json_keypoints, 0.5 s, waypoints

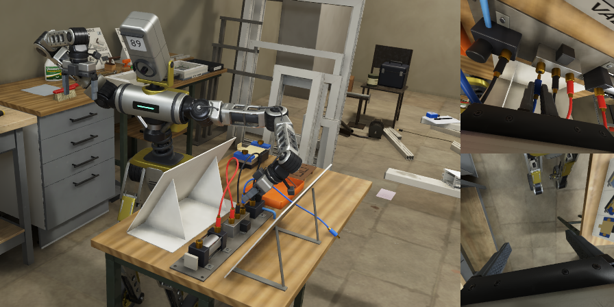R 297 -168 370, 0 0 -100, 0 100 0, 110. L 307 505 117, 2 -65 -76, 100 3 0, 13. Base. Camera 1749 922 865, -88 -30 -37, -35 93 7
{"right": {"points": [297.4, -168.4, 490.5, 297.2, -233.2, 370.4, 297.2, -103.2, 370.6]}, "left": {"points": [305.4, 582.3, 208.3, 324.0, 505.2, 116.7, 290.6, 504.2, 116.9]}, "base": [0.0, 0.0, 0.000]}

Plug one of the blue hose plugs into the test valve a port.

{"right": {"points": [297.5, -168.3, 490.5, 297.2, -233.1, 370.4, 297.3, -103.1, 370.6]}, "left": {"points": [306.3, 582.3, 193.3, 317.6, 504.0, 102.6, 297.7, 503.5, 102.8]}, "base": [0.1, 0.0, 0.000]}
